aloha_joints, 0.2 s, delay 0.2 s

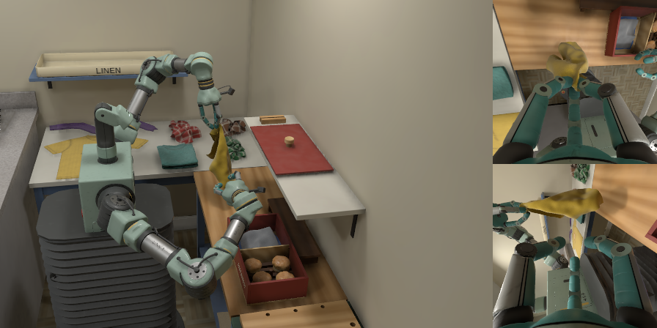R joints 73 54 -56 111 -58 64 -39, 433 -84 244, -8 97 -25, -44 -26 -86, 34, tips 0 -25 146, 22 13 146, -22 12 146. L joints 148 36 -110 95 -82 109 -40, 427 163 369, 18 -15 -97, 47 -85 22, 3, tips 0 8 147, 9 -6 148, -8 -5 149. Torso joints 209. Base. Camera 127 -1540 1156, 22 85 -49, 97 -22 4
[2.588, 0.627, -1.921, 1.654, -1.436, 1.907, -0.698, 0.02, 0.000, 0.008, 0.147, 0.009, -0.006, 0.148, -0.008, -0.005, 0.149, 1.267, 0.949, -0.969, 1.933, -1.015, 1.122, -0.679, 0.24, 0.000, -0.025, 0.146, 0.022, 0.013, 0.146, -0.022, 0.012, 0.146, 0.209, 0.000, 0.000, 0.000]

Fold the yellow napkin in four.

[2.613, 0.569, -1.918, 1.533, -1.416, 1.990, -0.779, 0.13, 0.000, -0.012, 0.136, -0.017, 0.010, 0.130, 0.018, 0.010, 0.129, 1.230, 0.925, -0.946, 1.946, -0.966, 1.057, -0.640, 0.24, 0.000, -0.025, 0.146, 0.022, 0.013, 0.146, -0.022, 0.012, 0.146, 0.209, 0.000, 0.000, 0.000]
